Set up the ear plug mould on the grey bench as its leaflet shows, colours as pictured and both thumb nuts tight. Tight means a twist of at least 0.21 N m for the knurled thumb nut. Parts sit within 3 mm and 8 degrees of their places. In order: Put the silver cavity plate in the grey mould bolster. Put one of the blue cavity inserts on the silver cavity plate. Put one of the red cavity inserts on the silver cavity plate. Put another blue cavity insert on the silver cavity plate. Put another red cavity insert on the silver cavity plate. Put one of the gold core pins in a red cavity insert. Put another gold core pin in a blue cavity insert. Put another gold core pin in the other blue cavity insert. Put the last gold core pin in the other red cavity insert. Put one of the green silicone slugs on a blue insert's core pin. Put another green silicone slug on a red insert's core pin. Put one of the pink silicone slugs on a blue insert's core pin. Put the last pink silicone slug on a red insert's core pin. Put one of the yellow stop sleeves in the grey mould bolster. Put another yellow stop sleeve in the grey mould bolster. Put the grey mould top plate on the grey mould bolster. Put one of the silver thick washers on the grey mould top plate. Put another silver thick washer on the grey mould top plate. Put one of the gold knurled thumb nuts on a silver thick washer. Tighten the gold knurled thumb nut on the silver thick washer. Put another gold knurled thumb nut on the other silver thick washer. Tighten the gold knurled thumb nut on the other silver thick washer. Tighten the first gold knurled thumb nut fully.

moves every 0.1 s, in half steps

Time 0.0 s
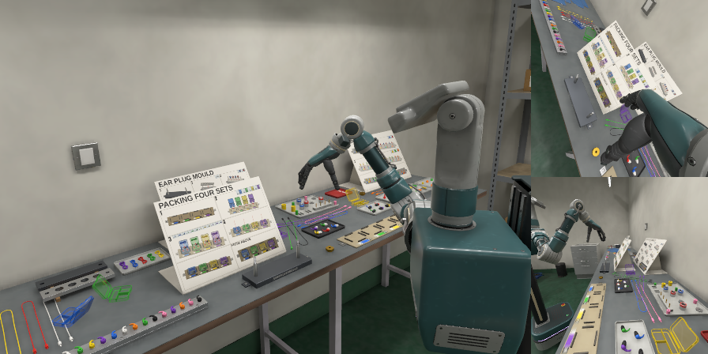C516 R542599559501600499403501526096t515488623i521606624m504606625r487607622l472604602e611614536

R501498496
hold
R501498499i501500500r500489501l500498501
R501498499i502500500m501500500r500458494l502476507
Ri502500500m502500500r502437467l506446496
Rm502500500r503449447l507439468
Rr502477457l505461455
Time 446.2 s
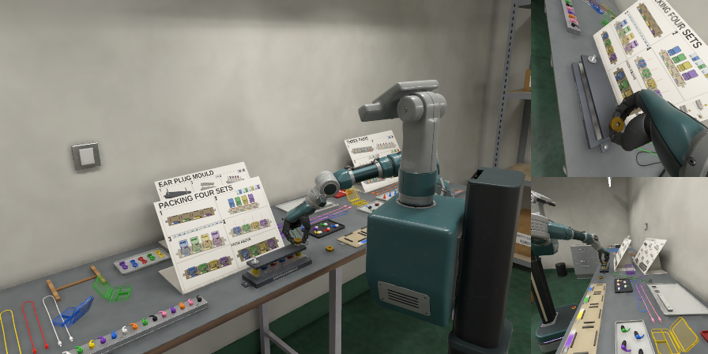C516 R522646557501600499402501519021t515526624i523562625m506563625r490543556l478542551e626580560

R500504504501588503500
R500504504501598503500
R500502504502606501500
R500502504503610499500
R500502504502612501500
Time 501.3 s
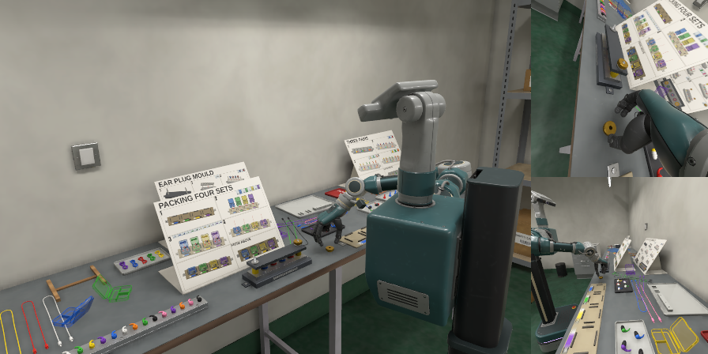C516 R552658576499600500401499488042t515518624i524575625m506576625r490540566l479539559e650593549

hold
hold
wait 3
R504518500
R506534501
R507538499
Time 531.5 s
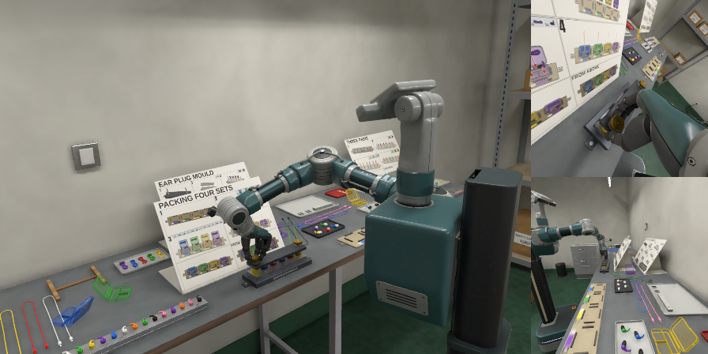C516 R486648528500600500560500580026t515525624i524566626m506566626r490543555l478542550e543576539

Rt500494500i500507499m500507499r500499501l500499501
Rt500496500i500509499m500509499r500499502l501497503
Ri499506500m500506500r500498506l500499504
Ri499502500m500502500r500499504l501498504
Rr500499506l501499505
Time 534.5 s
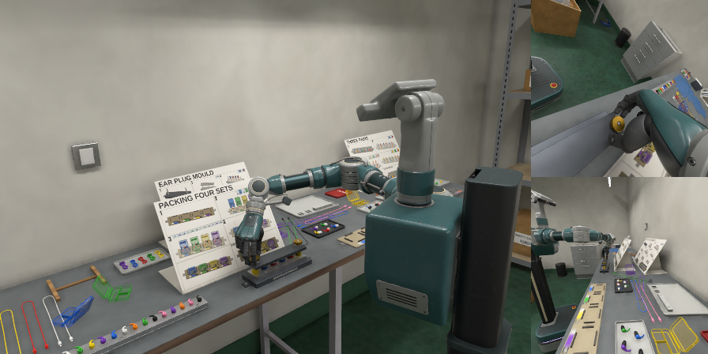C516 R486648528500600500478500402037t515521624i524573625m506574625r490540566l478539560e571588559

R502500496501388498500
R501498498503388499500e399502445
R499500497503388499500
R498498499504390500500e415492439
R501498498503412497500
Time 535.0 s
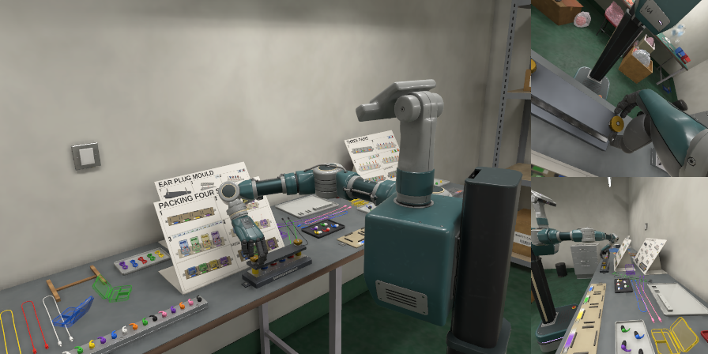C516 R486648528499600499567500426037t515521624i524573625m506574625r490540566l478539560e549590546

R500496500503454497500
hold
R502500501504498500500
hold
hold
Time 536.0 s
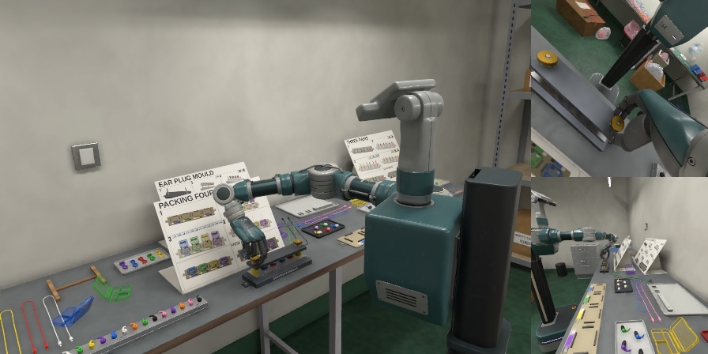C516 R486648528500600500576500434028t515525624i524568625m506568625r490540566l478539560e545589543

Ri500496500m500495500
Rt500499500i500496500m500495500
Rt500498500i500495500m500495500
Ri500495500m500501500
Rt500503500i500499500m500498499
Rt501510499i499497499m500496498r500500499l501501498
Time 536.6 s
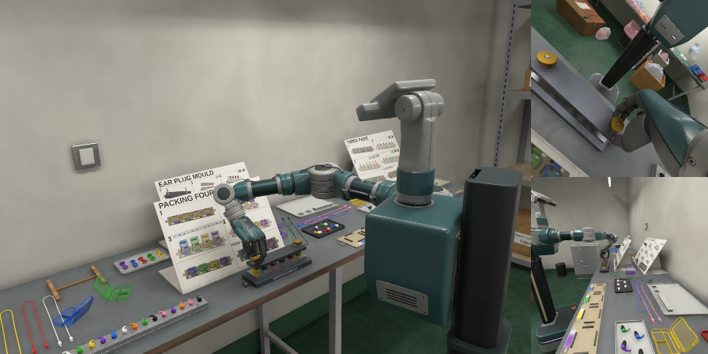C516 R487647528500600500576500434025t515523624i524563626m506564625r490540566l478539560e545589543

Rt501513498i499495498m500493498r500500497
R499500497500508500500t501509498i499495498m500494498l501500497
R500500496500542500500t501510497i499494498r500500497l501500497
R501500498499582502500m500494497r500500497
R501500498499606502500t500510498r500500497l500500498
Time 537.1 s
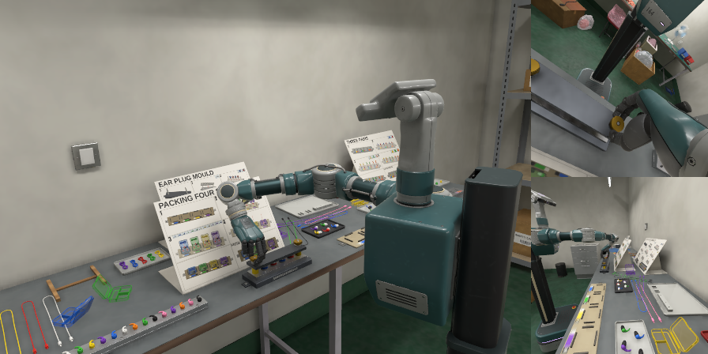C516 R486648528500600501555500416022t515526624i524563625m506563625r490540562l479540556e550590547

R501500498499610502500t500511498m500494498r500500497l500500498
R501500498499612502500t501512497i499494498m500492497l500500498
R501500498499612502500t502515496i499493498r500501497l500501498
R501500498499612502500m499491497l500501498
R501500498501608503500
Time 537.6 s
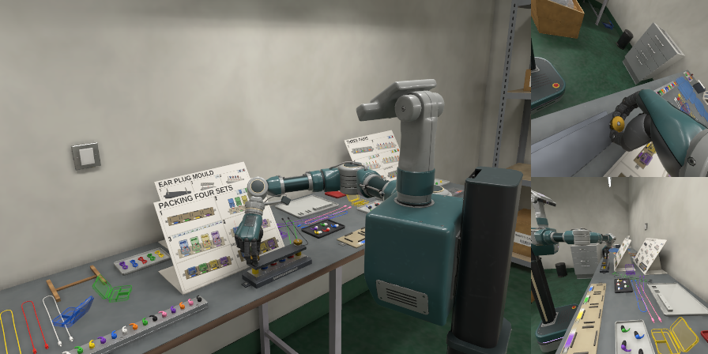C516 R486648528501600500462501408021t514526624i524562625m507564625r490541558l479540553e573592560

R502500496501600503500r499501499l500501499
R502500496499590502500e544400504
R502502496499580502500e521376492
R503500499501574503500r500501499l500501499
R503500499501566503500
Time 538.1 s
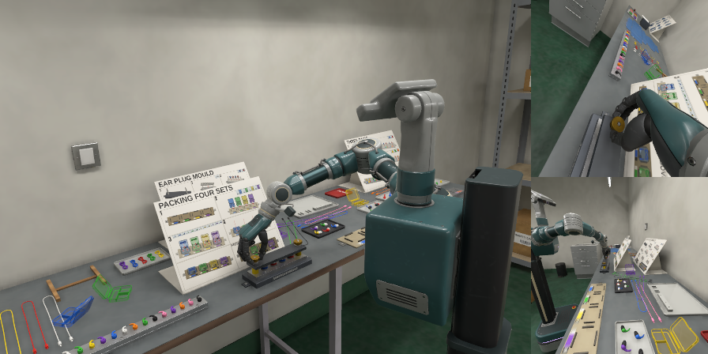C516 R486648528500600500409500460021t514526624i524562625m506563625r490542557l478542551e583573560

R503502499500558500500e495454487
R503502497501560498500e495492496
R503502497501566498500e499532508
R503502497502572501500e494554513
R503502499502584501500
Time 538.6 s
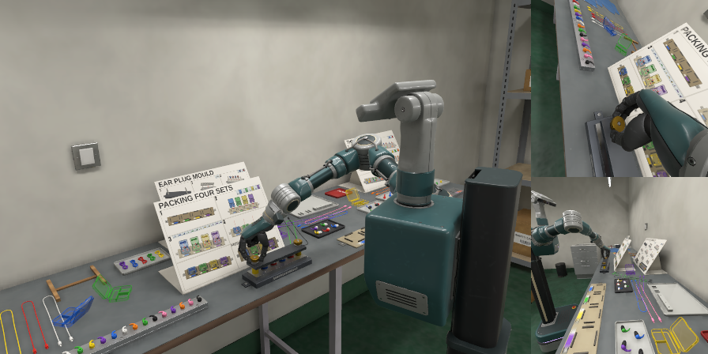C516 R486648528500600499401500514021t514527624i524563625m506564626r490542556l478542551e582572560

R503502497502598501500
R502500496502608501500t503514497m500489496r500501500
R502500496502610501500e409496465
R502500496503610499500
R502500496501610498500e404494450
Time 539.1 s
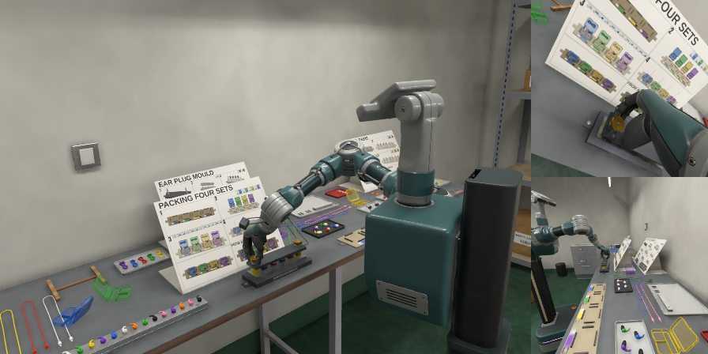C516 R486648528499600499449500586021t515527624i524563625m506564626r490543556l478542551e564574554

R502500496501612498500
R502500496501612498500e421510450
R502502494501612498500e423492440
R502500494501610498500e434482441
R501498494503588499500
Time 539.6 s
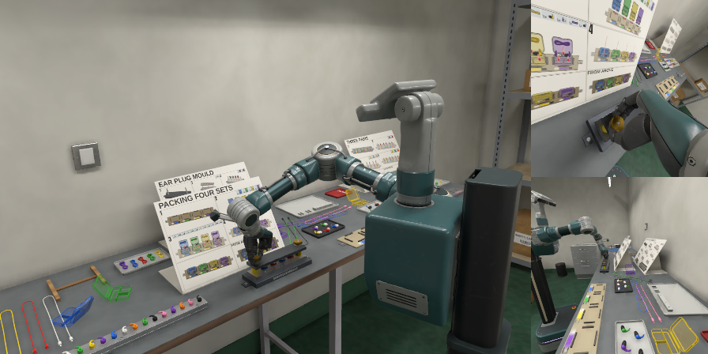C516 R486648529499600500543500590021t516527624i524563625m506564626r490543556l478542551e546573541

R500500496501546498500
R502500496500514500500
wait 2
Rt500511497i499494498m500493497
Rt500504499i500498499m500497499
Rt500499500i500501500m500501500
Rt500499500i500501500m500501500
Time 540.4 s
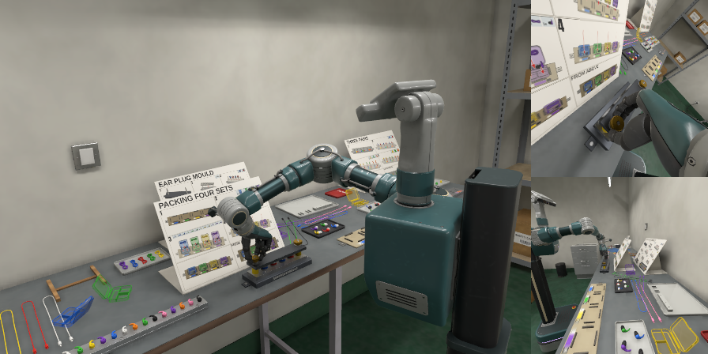C516 R487648528499600500560500580024t516526624i525565625m506565626r490543556l478542551e543574539

Rt500498500i500502500m500502500
Rt500497500i500502500m500502500
Rt500494500i499507500m500507500r500499501l500499501
Rt499495500i499507500m500507500r500500503l500500503
Rt499498500r500499504l500499504
Ri500502500r500497505l501498506
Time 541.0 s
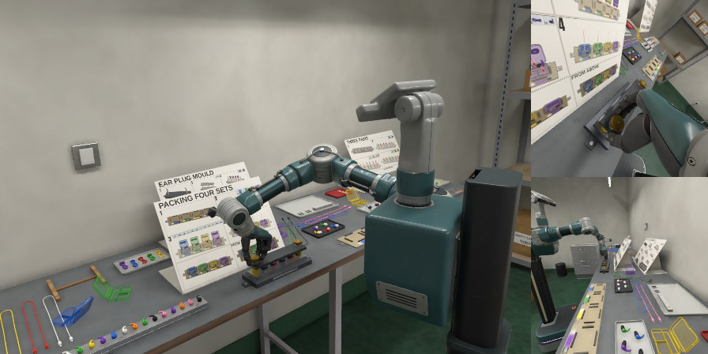C516 R487648528499600500560500580037t516520624i524573625m507573626r490543559l478542553e543574539

Rr500498506
Rm500500499l500499502
R499498497500494500500r500501503l500500502
R499498497501458498500r500500502e516484509
R501500498501418498500
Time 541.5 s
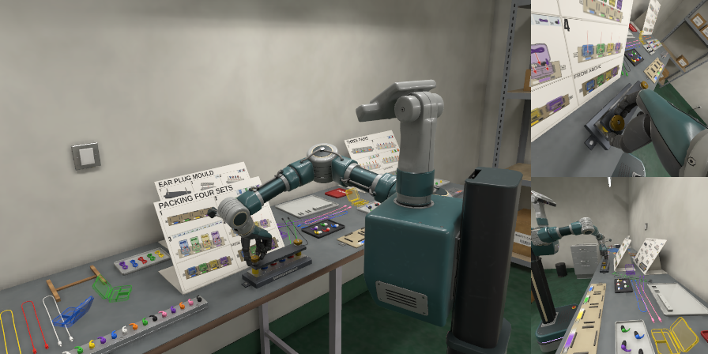C516 R486648528500600500552500586037t515521624i524573625m507573625r490541565l478540559e544573539

R503498499501394498500e551466533
R503500499500390500500l501499501
R499498497502390501500e569476541
R500500496502390501500
R500498496501390498500e585492546
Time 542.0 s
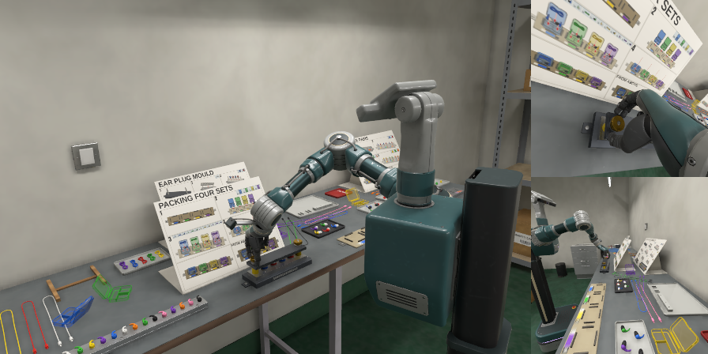C516 R486648528500600501460499592037t515521624i524573625m507573625r490540566l479539560e560566549

R502500496501390498500
R501500498500390500500e590504539
R501500498500392500500
R501498498500408500500e558496517
R499498497500424500500e533488505
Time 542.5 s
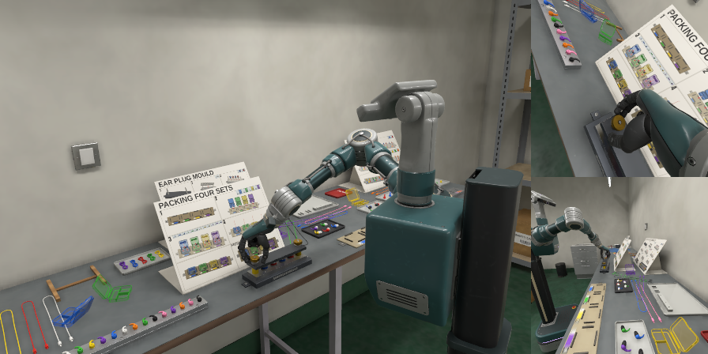C516 R487648528500600501403500523037t515521624i524573625m507573625r490540566l479539560e579566557

R499498497498434499500
R498500499498438499500
R499500502500440500500e513538515
R500500500500440500500
R501498498500438500500
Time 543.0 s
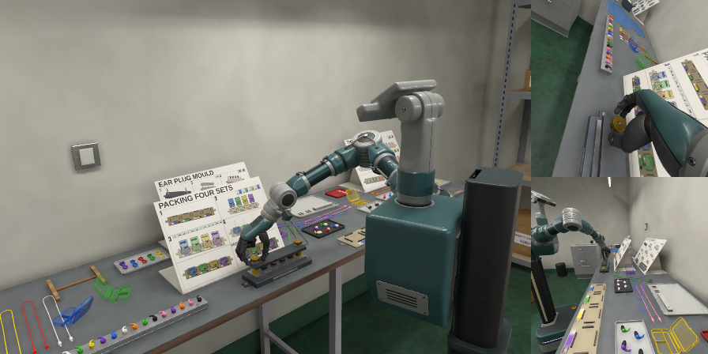C516 R486648528500600501405501469037t515521624i524573625m507573625r490540566l479539560e583570560

R502498496500430500500
R502500496500422500500
R502500496500416500500
R499500497500404500500e444548489
R500498496501394498500
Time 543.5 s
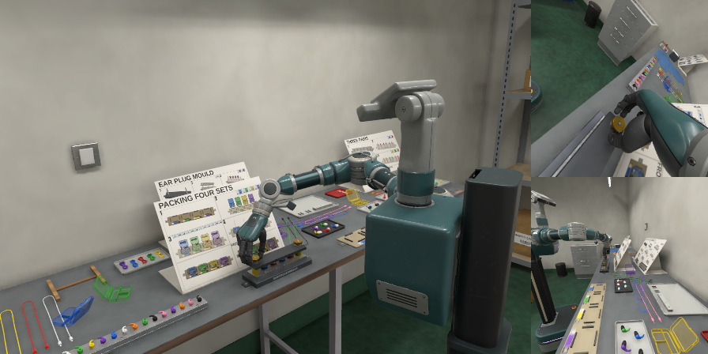C516 R487648528500600500446500416037t515521624i524573625m507573625r490540566l479539560e577585561

R499498497501388498500e404524465
R499500497503388499500
R501500498503388499500e401508448
R502498496503390499500
R501498498503390497500e413498438
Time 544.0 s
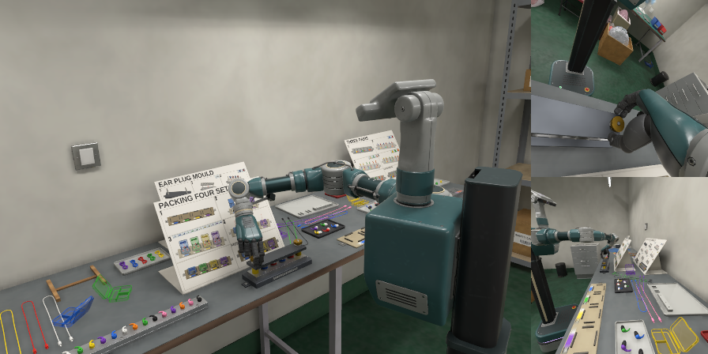C516 R486648528499600499538500408037t515521624i524573625m507573625r490540566l479539560e554589550

R501500498503402497500
R501498498503440497500
hold
R502500501504496500500
R500500500
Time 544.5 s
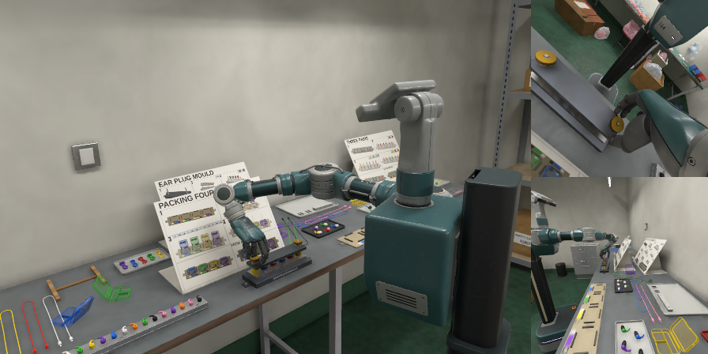C516 R487648528500600500575500434037t515521624i524573625m507573625r490540566l479539560e545589543

hold
Rt500501500i500499500
Rt500505500i500495500m500496500
hold
Rt500504500i500495500m500496500
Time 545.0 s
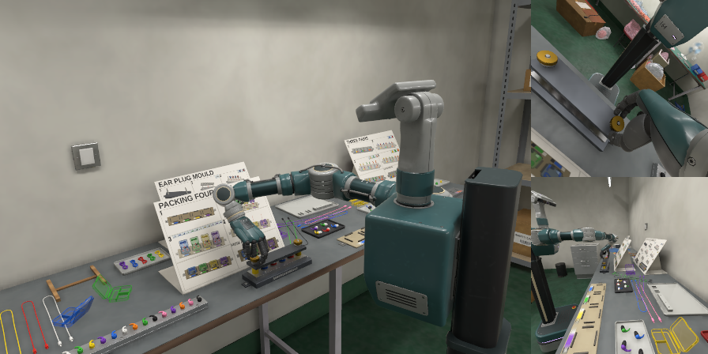C516 R486648528500600501576501434030t515524624i524569625m507570625r490540566l479539560e545589543

Rt500504500i500495500m500496500
Ri500495500m500496500
Rt500499500i500495500m500496500
Ri500499500m500496500
Rm500496501
Rt500503500i499497500m499500500
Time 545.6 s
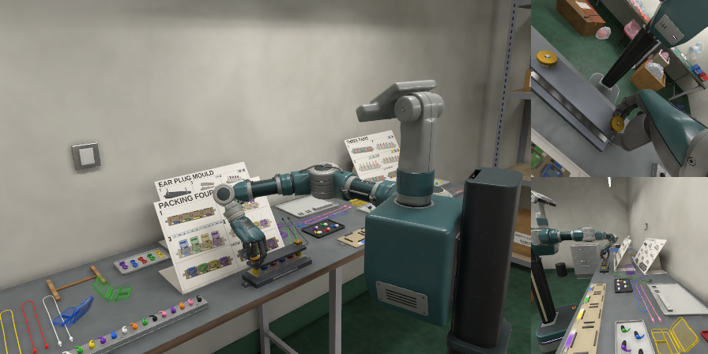C516 R487648528500600501576501434025t515524624i524565626m507564626r490540566l479539560e545589543

Rt500508499i499495499m500498499r500500499l500501499
Rt501512497i499493498m500496497r500500497l500500497
R500500496500502500500t501512497i499492498m500494498l501500497
R500500496500530500500t501512497i499492498m500494498r500500497l501500497e513500510
R502500496499572502500t500512497i499492498r500500497l501501497
R501500498499602502500r500500497
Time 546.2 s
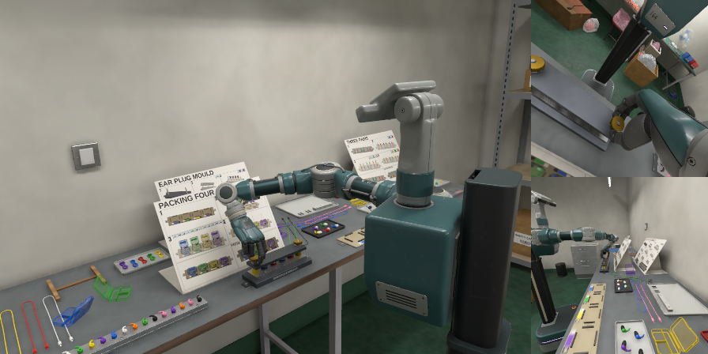C516 R486648528500600501559501419021t516527624i524563626m507564625r490540562l479539556e548589546

R501500498499610502500r500500497l500500498
R502500496499610502500t502514497i498492498m499493498r500500497l500500498
R502500496498610504500t503516496i498491497m499492497l500500498
R501500498498612504500t503518495i498491497r500501498l500501498
R501500498499612502500e586448529
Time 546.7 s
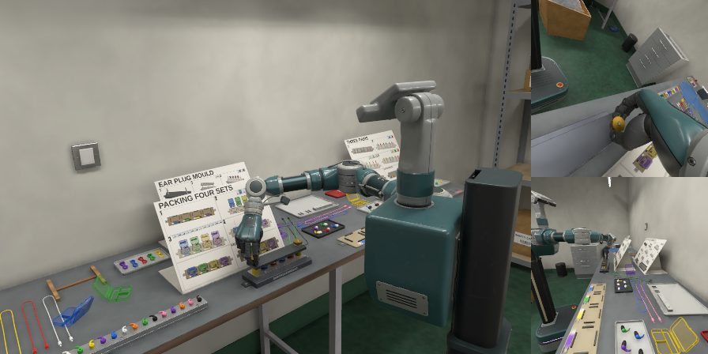C516 R486648528500600501467501405021t514527624i524562626m506564625r491540558l479540552e572591559

R501500498499606502500r499501499l500501499
R501500498499596502500r499501499l500501499
R501500498499586502500e532428497
R501500498501574503500
R502500496501564503500t504517495i499490497r500501499
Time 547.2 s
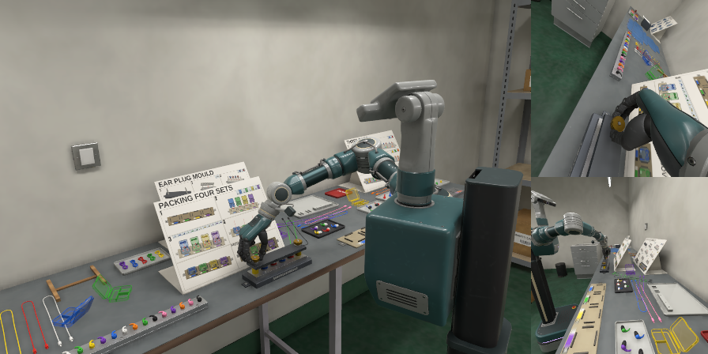C516 R486648528500600500409500458021t514527624i524562626m506564625r490541557l478542551e582572560

R502502496502560501500e497458488
R503502497500562500500e498498499
R502502496500566500500e500536511
R501500498502572501500e493554512
R501500498502582501500e479558508
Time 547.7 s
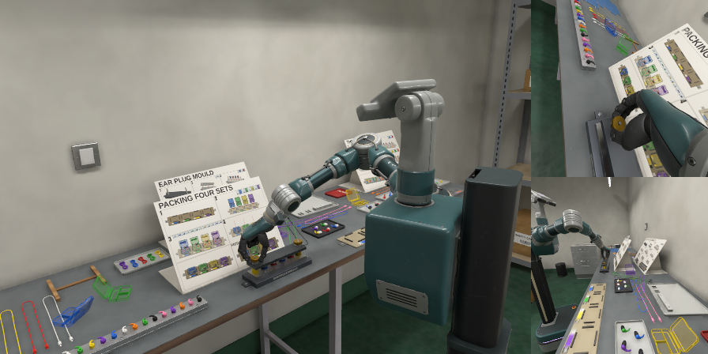C516 R486648528500600500401500513020t514528624i525562626m506565625r490542556l478542551e582572560

R501500498502596501500
R501500498502606501500e424508478
R501500498502610501500
R501500498502612501500
R502500496500612500500e405498452
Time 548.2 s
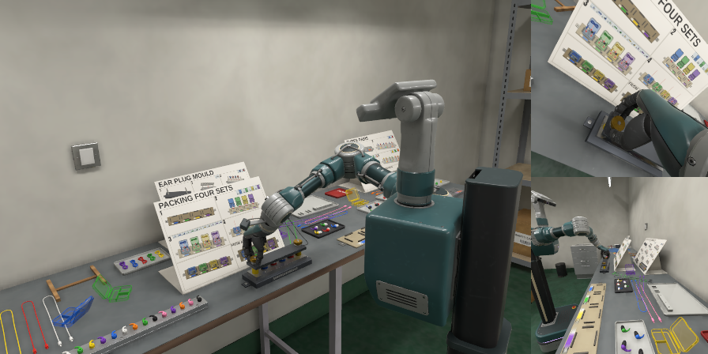C516 R486648528499600500448500585020t515528624i525562626m506565625r490542556l478542551e565577555

R502500496501612498500
R502498496501612498500e418502447
R503500497501612498500e425484441
R503498497501612498500e434478441
R502498496501592498500t504516496i497489496m500491497r500501499
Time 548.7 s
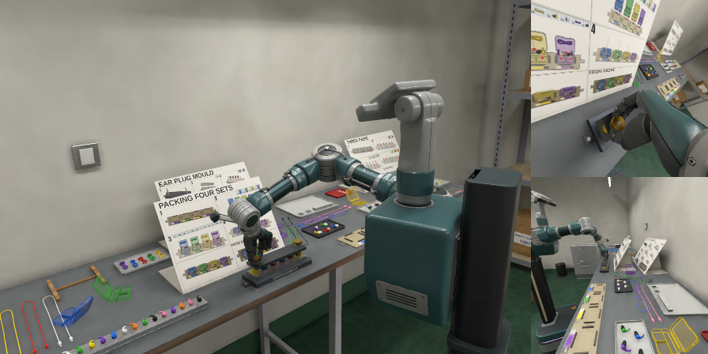C516 R486648528499600500541500591020t516528624i525562626m506565625r490542556l478542551e546574541

R502498496500550500500
R502498496500516500500
hold
Rt501512497i498491497m500496498
Rt500509498i499493498m500496499
Rt500504499i500497499m500498499
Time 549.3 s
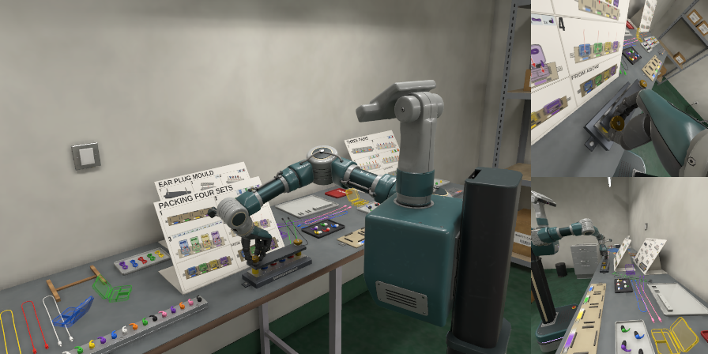C516 R486648528500600500560500580022t517527624i525564626m507565625r490543556l478542551e543575539

Rt500499500i500500499m500499500
Rt500499500i500501500m500501500
Rt500498500i499501500m500501500
Rt500498500i499502500m500502500
Rt500495500i499505500m500505500r500500501l500500501
Rt499495500i500509499m500508499r500498504l500500503
Rt499497500m500506499r500497505l500499503
Rt499499500i500503500m500503500r500498506l501498505
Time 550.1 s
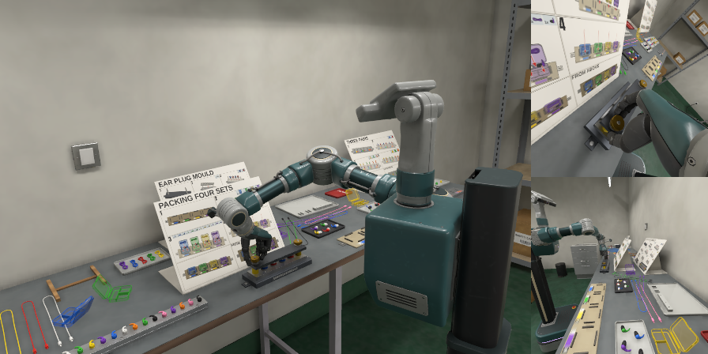C516 R486648528500600500560500580037t516521624i524573625m507573625r490541559l478541553e543575539

Rt499500500l500499503
Rt499500500l500500503
R502498496500496500500m500499500r500500502l500500502
R501500498500462500500r500500502
R501500498500420500500r500500502l500500501
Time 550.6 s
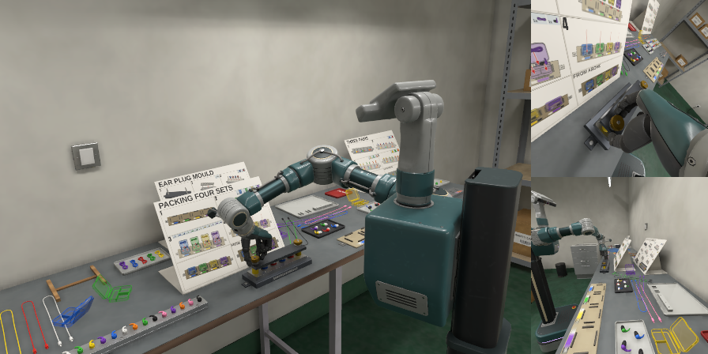C516 R486648528500600500553500585037t515521624i524573626m507573625r490540564l478540558e544575540

R501500498501396498500r500500502l500500501e549468532
R502498496503390499500
R501498498503390499500
R501500498500390500500l501499501e579484545
R501500498500390500500
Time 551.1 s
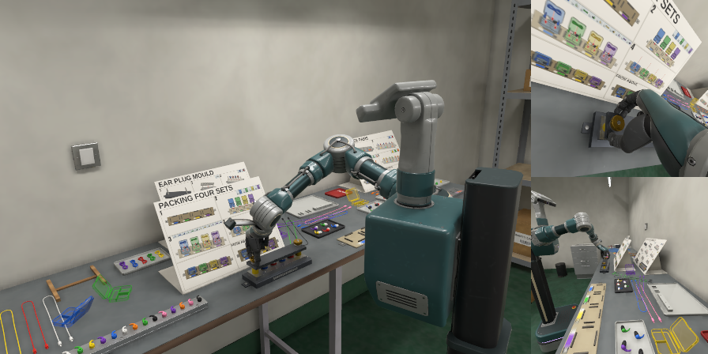C516 R486648528500600500462500593037t515521624i524573626m507573625r490540566l478540559e559568550

R500498496500390500500
R500498496501390498500e588504538
R501500498501392498500
R501500498500406500500e563500521
R500500500497422501500e539484506
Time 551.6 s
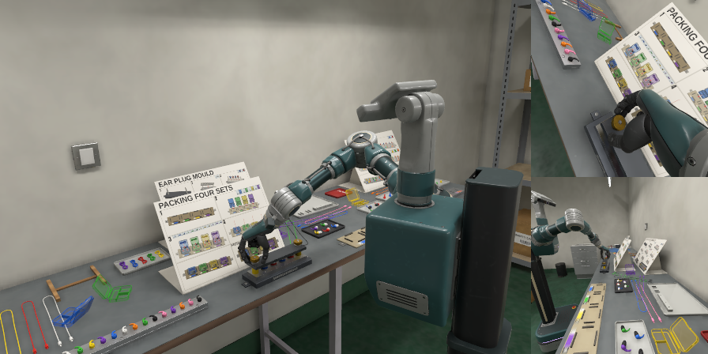C516 R487648528501600501403500525037t515521624i524573626m507573625r490540566l479539560e579568558

R498500499498430499500
R498500499500436500500
R497500501500440500500e517538516
R500500500500440500500t499500500
R501500498498438499500
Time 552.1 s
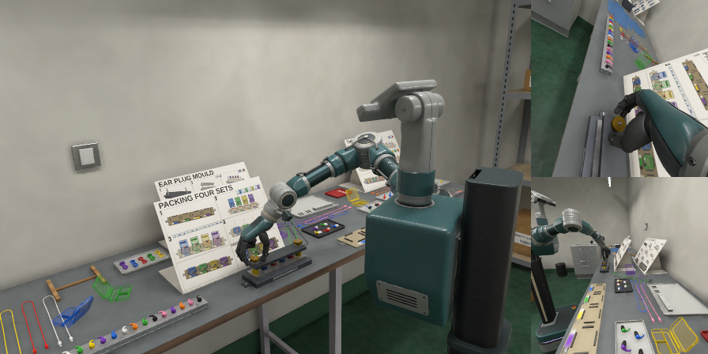C516 R486648528500600501405501469036t515521624i524573626m507573625r490540566l479539560e583571560

R501498498500432500500
R499498497500424500500
R501500498500414500500
R502500496500404500500e444546489
R500500496501394498500
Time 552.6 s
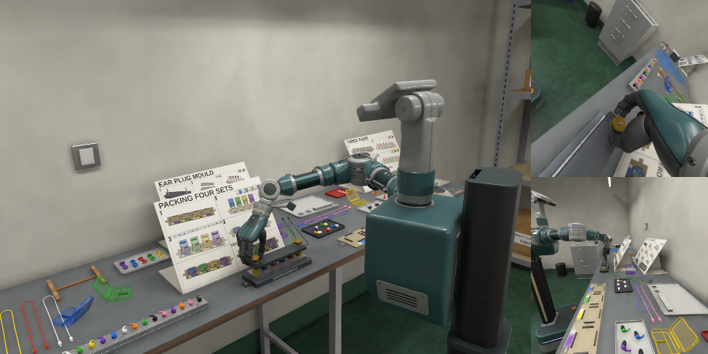C516 R487648528500600500446500416036t515521624i524573626m507573625r490540566l479539560e577586561

R499498497501390498500
R499500497501388498500e397520455
R501498498503388499500
R501498498503388499500e404496441
R501498498503388499500
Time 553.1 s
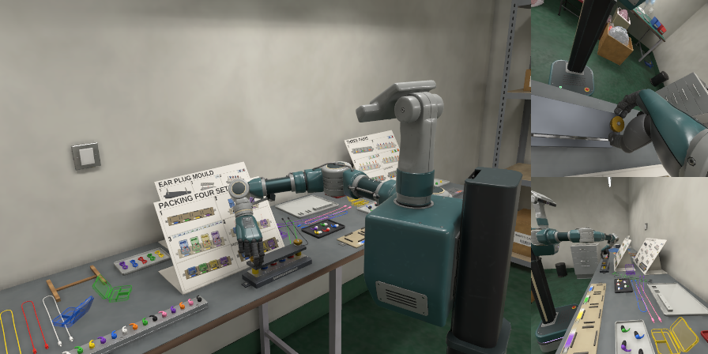C516 R487648528499600499539500408036t515521624i524573626m507573625r490540566l479539560e554590550

R499498497503402497500
R501500498505440498500
hold
hold
hold
